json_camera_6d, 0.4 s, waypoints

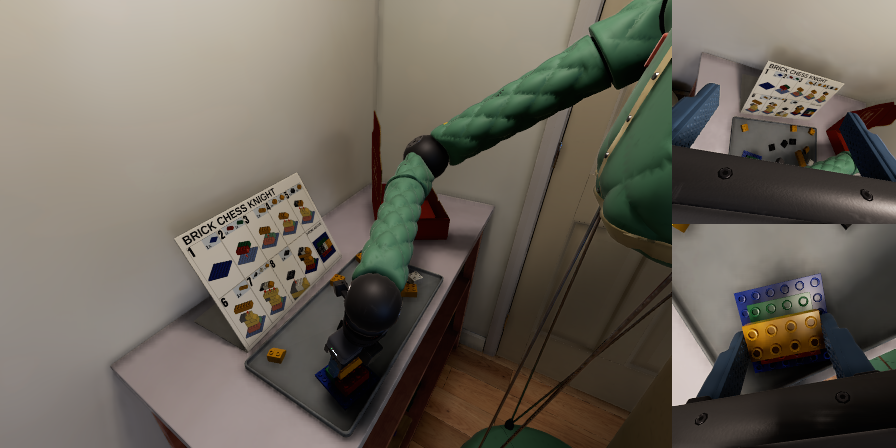R 23 267 642, -16 71 69, 77 -35 54, 62. L -233 -160 226, -30 22 93, 59 -72 36, 110. Camera 1437, -4 -87 -50
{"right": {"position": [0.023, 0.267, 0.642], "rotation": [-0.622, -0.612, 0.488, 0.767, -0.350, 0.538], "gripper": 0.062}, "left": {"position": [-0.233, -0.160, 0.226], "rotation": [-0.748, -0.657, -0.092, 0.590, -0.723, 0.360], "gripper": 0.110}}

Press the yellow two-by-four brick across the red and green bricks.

{"right": {"position": [0.022, 0.278, 0.646], "rotation": [-0.622, -0.613, 0.487, 0.767, -0.351, 0.538], "gripper": 0.053}, "left": {"position": [-0.233, -0.160, 0.226], "rotation": [-0.748, -0.657, -0.093, 0.590, -0.722, 0.360], "gripper": 0.110}}
